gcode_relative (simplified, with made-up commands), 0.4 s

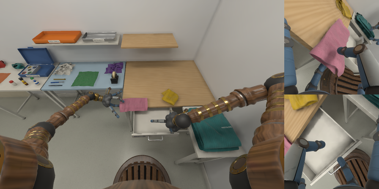R 449 -223 863, 37 -1 -93, -93 4 -37, 58, tips 0 -39 179, 146 0 157, 0 39 179, -146 0 157. L 667 202 799, 3 -88 -47, 1 -47 88, 51, tips 0 36 179, 143 0 160, 0 -35 179, -146 0 158. Base. Head 0 52. Camera 112 0 1658, 61 0 -79, 0 -100 0

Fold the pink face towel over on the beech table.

T1 G91 G1 X0.0 Y0.0 Z0.0 A0.0 B0.0 C0.0 S58.3
T2 G91 G1 X0.2 Y1.5 Z3.0 A0.0 B0.0 C0.0 S44.2
T2 M100 (thumb) 0.0 -2.7 0.0
T2 M100 (index) 0.1 0.0 -0.3
T2 M100 (middle) 0.0 3.7 0.0
T2 M100 (ring) -0.3 0.0 -1.3
